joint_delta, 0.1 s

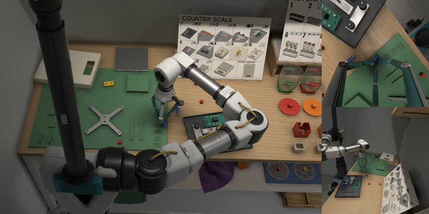R joints 89 62 -81 112 -93 93 119, 472 -240 842, 0 0 -100, -35 94 0, 29, tips 0 -21 200, 18 10 199, -18 11 200. Torso joints 257. Base. Camera -441 -217 2161, 59 -1 -81, 5 -100 5

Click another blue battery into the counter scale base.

R510503485502502490500501t500500501i500500501m500500500 B500500500
